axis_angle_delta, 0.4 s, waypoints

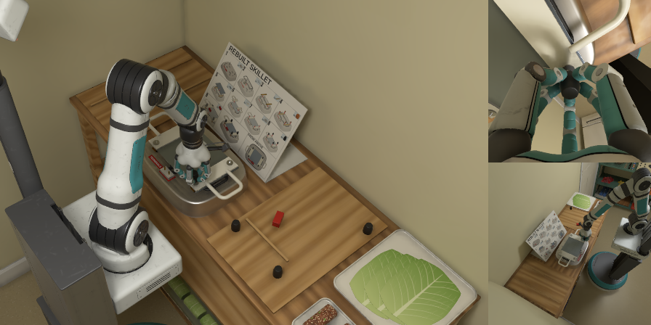R 410 183 137, 0 0 -100, -100 -6 0, 23, tips 0 -20 146, 19 -6 146, 12 16 146, -11 16 146, -18 -6 146. Base. Camera -269 -794 1556, 44 49 -75, 77 -64 4

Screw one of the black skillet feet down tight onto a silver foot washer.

position: 0.3 0.0 -1.2; gripper: 0.9; thumb: 0.0 1.6 -0.8; index: -2.2 0.7 -1.4; middle: -1.4 -1.9 -1.4; ring: 1.3 -1.9 -1.3; little: 2.2 0.7 -1.3
base: 0.0 0.0 0.0
